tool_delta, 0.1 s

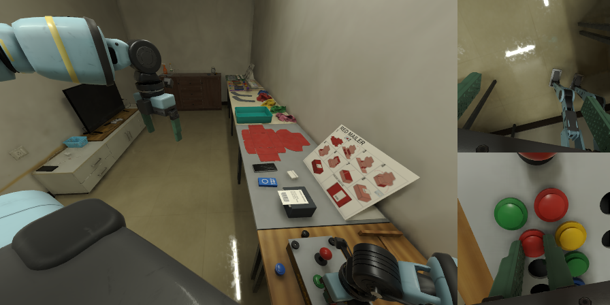R 293 579 106, 0 100 -1, 100 0 8, 22. L -210 240 436, 0 100 0, 89 0 -45, 110. Base. Camera 650, 0 59 81, 100 0 0

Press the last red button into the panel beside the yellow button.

R502500499500501500491 L500500500 B500500500
